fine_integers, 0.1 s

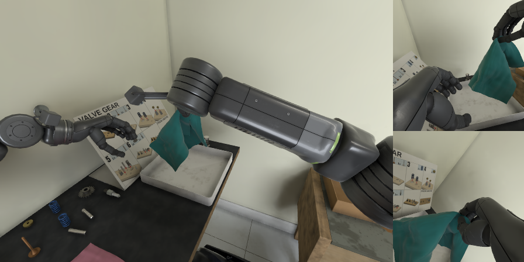R 606 112 292, 41 8 -91, 89 19 42, 0, tips 19 69 109, 20 77 125, 4 70 124, -13 72 122, -28 75 109. L 565 285 225, 21 -59 -78, -92 15 -36, 49, tips 15 -15 125, 22 -79 126, 3 -79 126, -12 -79 122, -28 -81 109. Base. Head 9 20. Camera 164 17 502, 87 14 -48, 15 -99 -2
60590,11156,29203,17852,21963,4791,0,1913,6921,10921,2005,7703,12481,384,6970,12411,-1267,7243,12167,-2759,7472,10944,56534,28500,22455,16826,-22141,9335,4862,1474,-1507,12474,2153,-7859,12557,349,-7878,12564,-1248,-7925,12164,-2785,-8129,10946,0,0,0,1484,3514

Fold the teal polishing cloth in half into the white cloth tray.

60603,11140,29207,17852,21962,4795,45,1999,7584,10577,1995,5372,11894,405,6306,12190,-1270,7236,12170,-2754,7456,10944,56937,28500,23622,17441,-20536,8947,4912,1481,-1470,12474,2148,-7849,12559,352,-7901,12563,-1244,-7915,12168,-2778,-8155,10943,8,-8,3,1487,3516
